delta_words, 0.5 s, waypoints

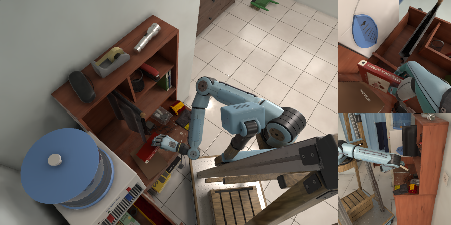R -107 1245 434, -76 60 24, -57 -80 19, 16, tips 15 31 124, 21 61 125, 4 61 125, -13 60 121, -27 60 109. Camera 1357, -2 89 46, 100 2 0

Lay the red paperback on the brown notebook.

R left 41 down 30 near 30 tipnear 14 cw 9 close 15t499537483i499480492m501490495r501494498l501499500
